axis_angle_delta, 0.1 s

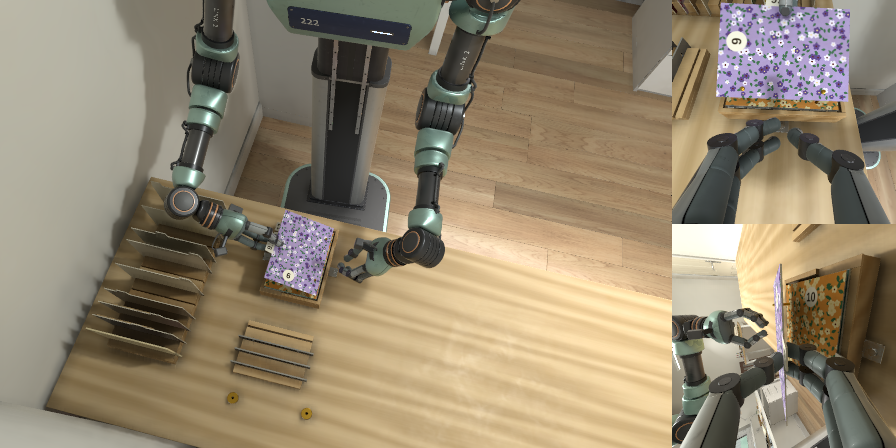R 412 -104 109, 7 89 -44, -2 -44 -90, 0, tips 0 -7 144, 12 6 146, -12 5 146. L 423 72 86, -6 -61 -79, -100 9 0, 7, tips 0 12 145, 12 -12 147, -12 -11 147. Base. Camera 872 54 1245, -43 -2 -90, -15 99 5

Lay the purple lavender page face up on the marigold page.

right position: 0.0 -0.1 -0.4; rotation: -0.98 0.20 0.00 2.5; thumb: 0.0 2.1 -1.2; index: 0.0 -1.6 -0.9; middle: 0.0 -1.7 -0.9
left position: 0.0 0.0 0.0; thumb: 0.0 0.0 0.0; index: 0.0 0.0 0.0; middle: 0.0 0.0 0.0
base: 0.0 0.0 0.0
